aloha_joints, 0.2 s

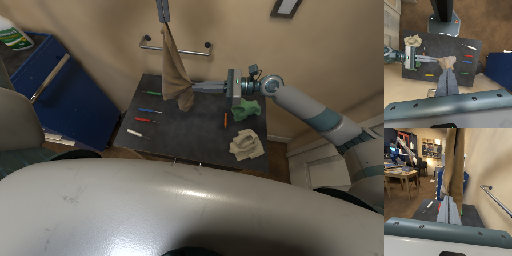R joints 44 41 -62 119 104 -32 -46, 482 51 1038, 0 98 -20, 100 -1 -1, 2. L joints 115 34 -83 107 122 -103 -86, 487 134 1274, -9 -2 -100, -26 97 1, 2. Torso joints 769. Base. Camera 115 9 1471, 41 6 -91, 15 -99 0
[2.005, 0.589, -1.450, 1.871, 2.128, -1.796, -1.498, 0.01, 0.763, 0.709, -1.079, 2.079, 1.816, -0.562, -0.803, 0.01, 0.769, 0.000, 0.000, 0.000]

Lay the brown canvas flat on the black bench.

[2.013, 0.629, -1.474, 1.901, 2.155, -1.777, -1.363, 0.00, 0.879, 0.778, -1.138, 2.143, 1.748, -0.613, -0.627, 0.03, 0.769, 0.000, 0.000, 0.000]
